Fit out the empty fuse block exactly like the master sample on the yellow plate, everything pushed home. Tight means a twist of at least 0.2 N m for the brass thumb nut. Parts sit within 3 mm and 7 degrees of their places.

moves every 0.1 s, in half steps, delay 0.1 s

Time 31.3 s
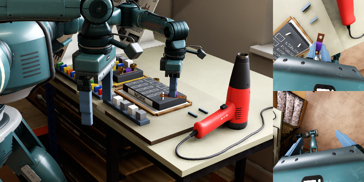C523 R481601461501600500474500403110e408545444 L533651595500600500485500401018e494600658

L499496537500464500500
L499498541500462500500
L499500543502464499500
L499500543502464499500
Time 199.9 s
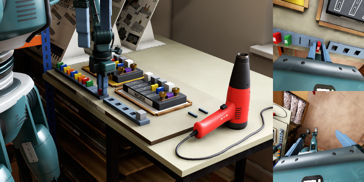C523 R481562461501600500474500403110e408507444 L472668636500600500558500419018e453561687

L500500500500500500482
hold
hold
hold
hold
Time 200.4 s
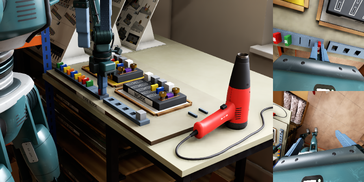C523 R481562461501600500474500403110e408507444 L472668636500600500558500419008e453561687

hold
L500484500
L503466501
L516442502
L536424505e457476510
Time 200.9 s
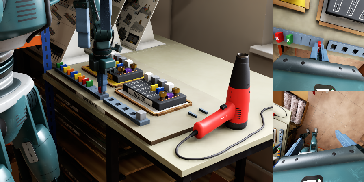C523 R481562461501600500474500403110e408507444 L473663637500600500558500419008e449558688

L564436510e477492502
L588462511e514510497
L604482513
L610494513
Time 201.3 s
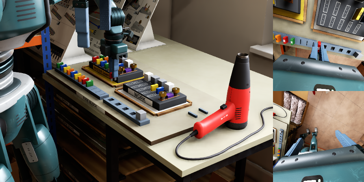C523 R481562461501600500474500403110e408507444 L488651639500600500558500419008e449558688

L606502513
L599506513502500499500
L577520511
L548536507
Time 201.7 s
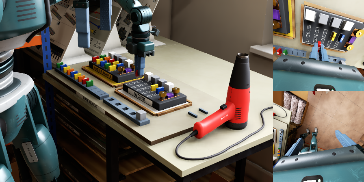C523 R481562461501600500474500403110e408507444 L511652642499600500558500419008e462563683

L521536505
L507526502
L500514500
hold
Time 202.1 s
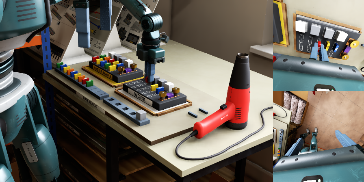C523 R481562461501600500474500403110e408507444 L515658642500600500558500419008e465565682

hold
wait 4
L499500498
L499502498
L499504498
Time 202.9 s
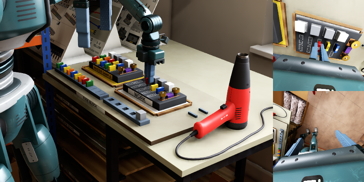C523 R481562461501600500474500403110e408507444 L515658642500600500558500419008e466565682

L499506498
L500508500
L500510500
L499510498
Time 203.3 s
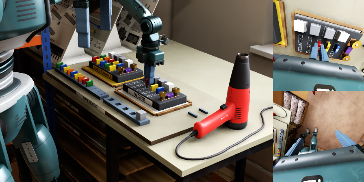C523 R481562461501600500474500403110e408507444 L515660642500600500558500419008e466566681

L498512501500502500500
L498514501
L498516501
L498518501
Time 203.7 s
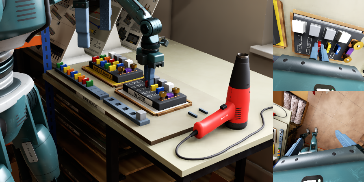C523 R481562461501600500474500403110e408507444 L515661642500600500558500418008e467566681

L498520501
L498520501
L500516500
L500512500
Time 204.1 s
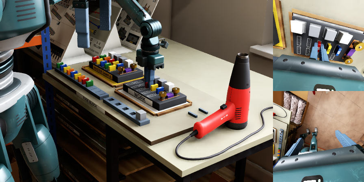C523 R481562461501600500474500403110e408507444 L515663642500600500558500418008e467567681

L498508501
L498504501
L500500500
hold
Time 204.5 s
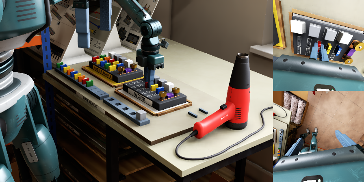C523 R481562461501600500474500403110e408507444 L515663642500600500558500418008e467567681

L500498500
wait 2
L500498500500500500510
L500498500500500500507
hold
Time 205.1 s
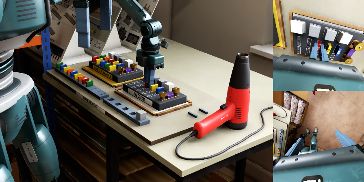C523 R481562461501600500474500403110e408507444 L515663642500600500558500418013e467567681

L500500500
L500492500
L500478500
L496452501
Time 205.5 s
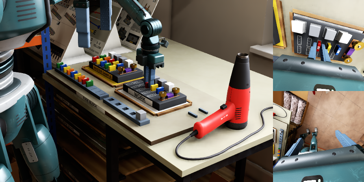C523 R481562461501600500474500403110e408507444 L515660642500600500558500418015e466566681

L491424504
L470418512500500500503
L440432523
L417456534
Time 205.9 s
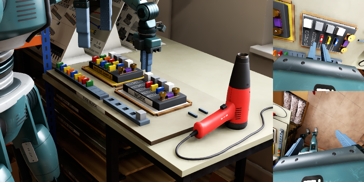C523 R481562461501600500474500403110e408507444 L510646644500600500558500418018e459561685

L403482537e398470524
L397498540
L397502540
L396502540
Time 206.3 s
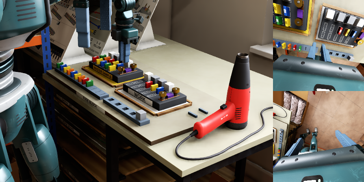C523 R481562461501600500474500403110e408506444 L489642653501600500557500418018e437554690

L397500540498498501500
L397502540e396454476
L397506540e404456468
L405522537e431466471
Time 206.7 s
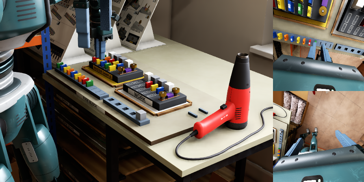C523 R481562461501600500474500403110e408507444 L463643663501600500558500419018e409541684

L420546533e464486484
L441564525e491510499
L469566514e511530511
L485554506
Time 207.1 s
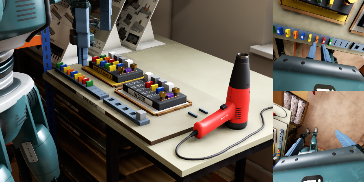C523 R481562461501600500474500403110e408507444 L450653668500600500558500419018e404541683

L494536502
L500520500
hold
hold
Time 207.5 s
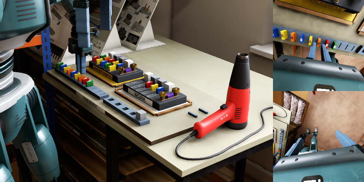C523 R481562461501600500474500403110e408507444 L449660668500600500558500419018e408546685

hold
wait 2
L500510500
L500520500
L501526502
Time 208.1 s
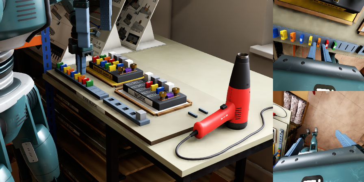C523 R481562461501600500474500403110e408507444 L449661668500600500558500419018e408547685

L501528502
L503522501500502500500
L501514502
L500506500
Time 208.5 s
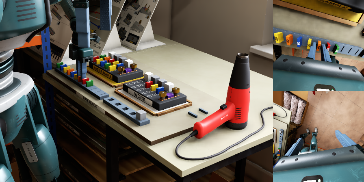C523 R481562461501600500474500403110e408507444 L450667668500600500557500418018e412551687

hold
hold
L498500501500500500482
hold
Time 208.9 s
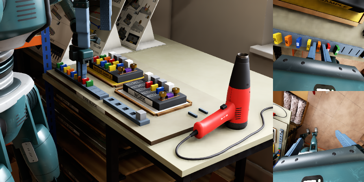C523 R481562461501600500474500403110e408507444 L450668668500600500558500418018e412551687

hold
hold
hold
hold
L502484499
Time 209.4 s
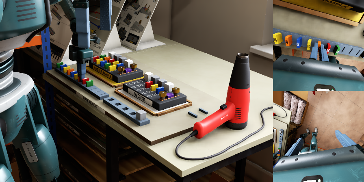C523 R481562461501600500474500403110e408507444 L449668668500600500558500418008e412551687

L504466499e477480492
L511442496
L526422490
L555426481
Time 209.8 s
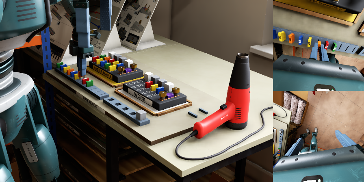C523 R481562461501600500474500403110e408507444 L451658668500600500558500418009e407543684

L580446473e525508510
L595470470
L605488468
L605500468
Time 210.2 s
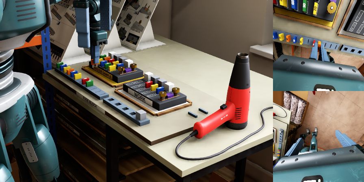C523 R481562461501600500474500403110e408507444 L469647662500600500557500418008e419548688

L607500465
L605500466502500499500
L604502469
L602508469
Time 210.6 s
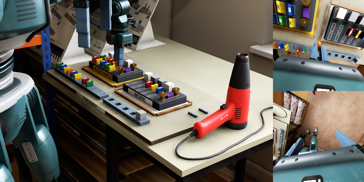C523 R481562461501600500474500403110e408507444 L489647656500600500557500418008e436554690

L590518472
L565534479
L534548489
L514542497
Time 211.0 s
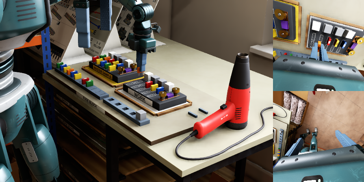C523 R481562461501600500474500403110e408507444 L509653649499600500558500418008e458561685

L502528499
L498512501
L498504501
hold
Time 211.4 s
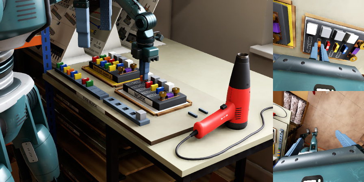C523 R481562461501600500474500403110e408507444 L510658649500600500557500418008e460562684

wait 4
L500502500
L500506500
L500510500
L500512500
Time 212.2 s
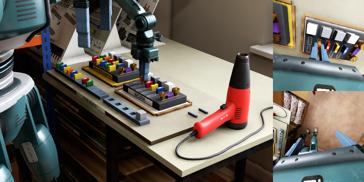C523 R481562461501600500474500403110e408507444 L510659649500600500558500418008e460563684

L500512500
L500514500
L500516500
L500516500
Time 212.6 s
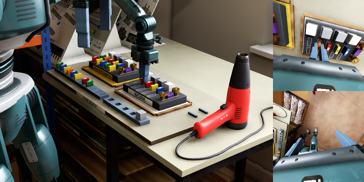C523 R481562461501600500474500403110e408506444 L510661649500600500558500418008e461563684

L500520500
L500522500
L500520500
hold
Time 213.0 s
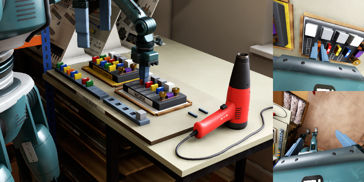C523 R481562461501600500474500403110e408507444 L510662649500600500558500418008e462564683

L500516500
L500512500
L500508500
L500506500
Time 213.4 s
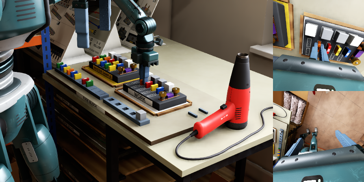C523 R481562461501600500474500403110e408507444 L510662649500600500558500418008e462564683

L500504500
hold
hold
L500500500
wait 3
L500500500500500500510
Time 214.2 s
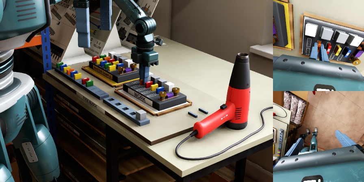C523 R481562461501600500474500403110e408507444 L510662649500600500558500418008e462564683

L500500500500500500507
hold
hold
L500496500
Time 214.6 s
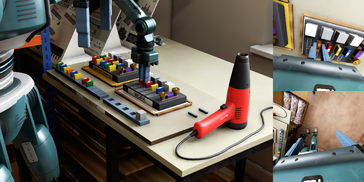C523 R481562461501600500474500403110e408507444 L510662649500600500558500418015e462564683

L500486500
L498466501
L490438502
L477416502500500500503
